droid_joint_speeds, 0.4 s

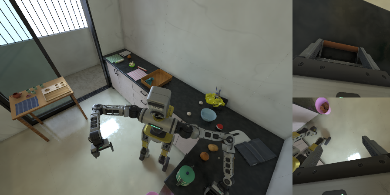R joints 103 68 -85 111 102 -94 -3, 413 -282 283, 11 13 -99, 74 -67 0, 110. L joints 98 108 -135 89 135 -30 -74, 307 556 18, 57 -20 -80, -33 -94 0, 99. Torso joints 480. Base. Camera 592 134 1217, -64 -28 -72, -41 91 0

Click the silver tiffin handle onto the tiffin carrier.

[0.00, 0.00, 0.00, 0.00, 0.00, 0.00, 0.00, 0.00, 0.02, 0.00, -0.02, -0.01, 0.01, 0.00, -0.02, 0.00, 0.000, 0.000, 0.000, 0.000]
